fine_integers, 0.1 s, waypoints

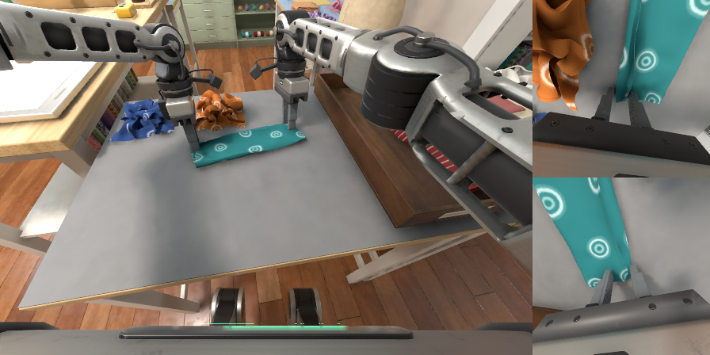R 567 -64 17, -20 -4 -98, 94 29 -20, 31. L 483 185 17, -19 -3 -98, -93 -30 19, 27. Base. Head 0 53. Camera 114 0 352, 61 0 -80, 0 -100 0
56734,-6365,1703,-17774,-24112,2236,3051,48310,18498,1651,24134,-17696,-2031,2688,0,0,0,8,9205

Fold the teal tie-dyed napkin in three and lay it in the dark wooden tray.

56035,-6605,1446,-17753,-24048,2316,1793,47618,18331,1414,24060,-17684,-2150,1510,-13,1,-1,-61,9145
